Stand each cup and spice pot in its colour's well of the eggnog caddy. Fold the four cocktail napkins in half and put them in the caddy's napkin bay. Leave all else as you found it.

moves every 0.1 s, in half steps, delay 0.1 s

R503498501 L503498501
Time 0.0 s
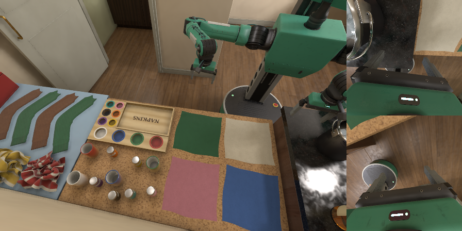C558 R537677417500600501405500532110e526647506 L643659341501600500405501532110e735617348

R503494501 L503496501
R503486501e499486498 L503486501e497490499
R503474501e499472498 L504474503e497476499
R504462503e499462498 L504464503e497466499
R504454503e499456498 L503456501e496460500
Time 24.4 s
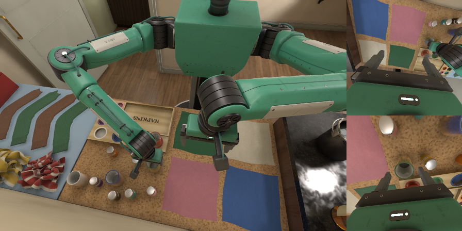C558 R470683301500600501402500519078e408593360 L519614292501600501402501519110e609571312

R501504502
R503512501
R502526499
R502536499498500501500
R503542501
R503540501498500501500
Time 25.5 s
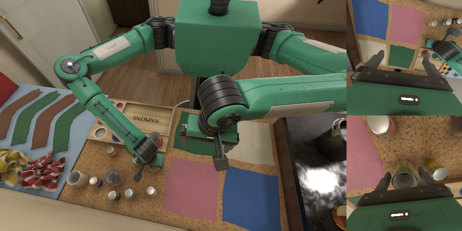C558 R470696300500600500402500519078e409600358 L519614292501600501402501519110e609571312

hold
R501498502501500502496
hold
R503498501500500500496
hold
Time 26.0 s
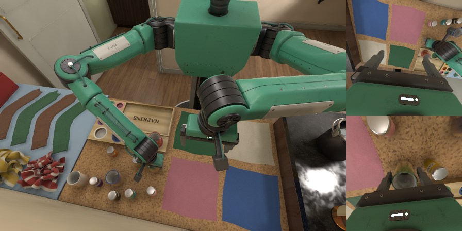C558 R470696300499600500402499519070e409600357 L519614292501600501402501519110e609571312

R502498504500500500496
hold
R501498502500500500496
hold
R503498501500500500496
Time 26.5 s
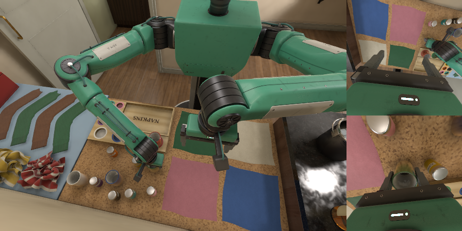C558 R470696301499600500402499519059e409600357 L519614292501600501402501519110e609571312

hold
R501498502498500501496
R501498502
R501498502500500500500
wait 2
R501490502
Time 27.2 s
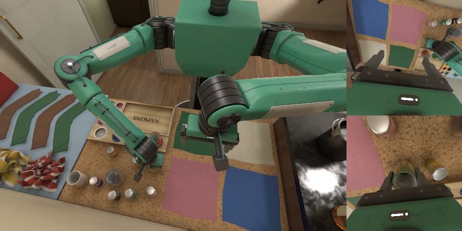C558 R471696300499600500402499519059e409600358 L519614292501600501402501519110e609571312

R501480502e504486498
R503462501
R504446503
R502434504
R498428505
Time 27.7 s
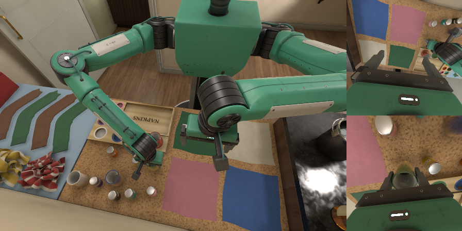C558 R470687301499600500402499519059e408596359 L519614292501600501402501519110e609571312

R494438516
R484454528e482476527
R474472542e472484538
R463486556e464494549
R455494568
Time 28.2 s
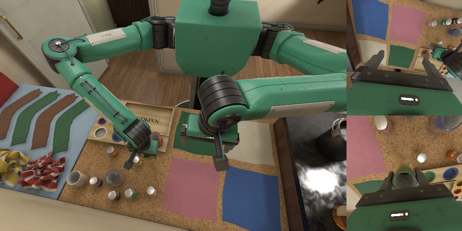C558 R467675306499600500402499519059e403589367 L519614292501600501402501519110e609571312

R450496575
R449498578
R451500577
R457506567e467514569
R464516555e476512556
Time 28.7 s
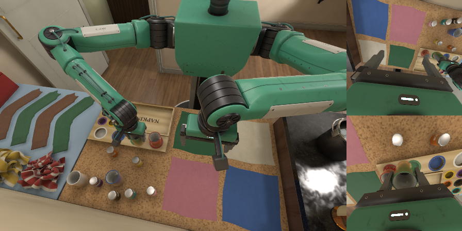C558 R452675328500600500402500519059e389591388 L519614292501600501402501519110e609571312

R474528542
R483538528
R492540515
R498536505
R501526502e502524490
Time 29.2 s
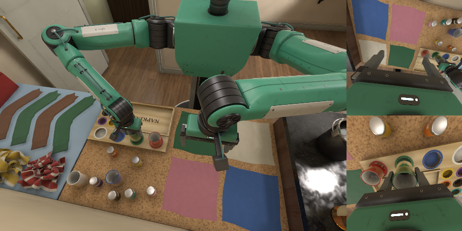C558 R446685336500600500402500519059e385596398 L519614292501600501402501519110e609572312

R501514502e500522496
R502504504e501514497
hold
hold
hold
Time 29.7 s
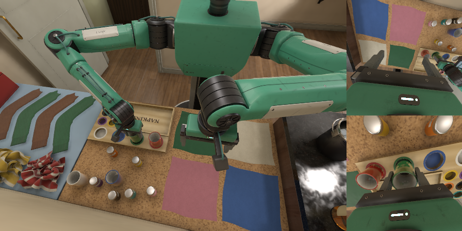C558 R446688336500600500402500519059e385600398 L519614292501600501402501519110e609572312

hold
R502500499
R504504498
R504506498
R504506500
R503506501
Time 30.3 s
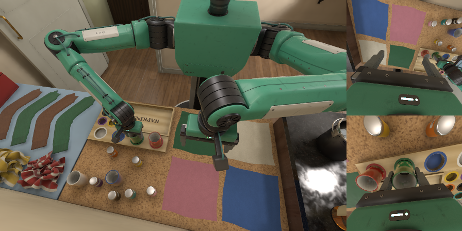C558 R446689335500600500402500519059e385600397 L519614292501600501402501519110e609572312

R501508502
R501508502
R503506501
R503506501
R504508503
